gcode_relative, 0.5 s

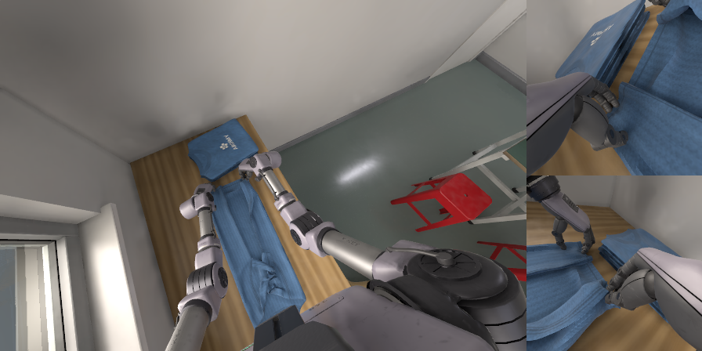R 536 -78 88, -16 21 -96, 81 59 -1, 0, tips 15 39 125, 21 54 126, 5 53 127, -11 47 121, -28 49 109. L 548 120 18, 0 0 -100, -88 47 0, 43, tips 15 -17 124, 23 -76 125, 5 -76 125, -13 -76 121, -34 -77 109. Base. Camera 210 -24 936, 33 -16 -93, -43 -90 0

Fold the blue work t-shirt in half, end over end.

T2 G91 G1 X-4.2 Y2.4 Z-0.6 A0.0 B0.0 C0.0 S30.0
T2 M100 (thumb) 0.2 -5.3 0.2
T2 M100 (index) -0.3 8.1 -0.1
T2 M100 (middle) 0.0 8.1 -0.4
T2 M100 (ring) 0.1 9.5 -0.3
T2 M100 (little) 2.2 9.9 -0.2
